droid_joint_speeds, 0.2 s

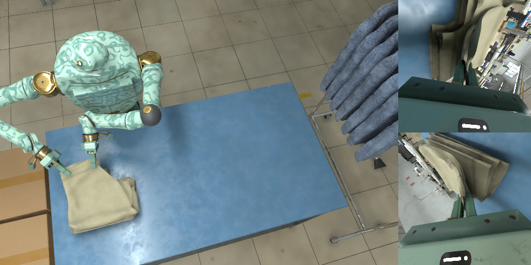R joints 84 88 -81 137 -126 29 127, 496 -240 111, 65 56 -51, -61 -2 -79, 6. L joints 117 -6 -103 109 80 -106 60, 493 -122 118, 76 -17 -62, 63 -1 78, 6. Torso joints 196. Base. Camera 1048 144 1497, -39 16 -91, 28 96 6

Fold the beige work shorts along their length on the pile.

[0.19, -0.03, 0.20, -0.07, 0.64, 0.28, -0.50, 0.94, 0.12, 0.09, 0.19, -0.09, 0.19, 0.05, -0.22, 0.94, 0.000, 0.000, 0.000, 0.00]
